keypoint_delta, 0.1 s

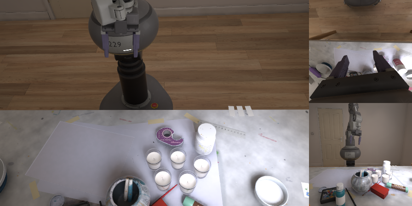R -119 409 546, -13 98 -12, 98 14 12, 73. Camera 637, -4 77 64, 100 5 0

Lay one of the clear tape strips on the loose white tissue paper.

R563536517488478456468502479
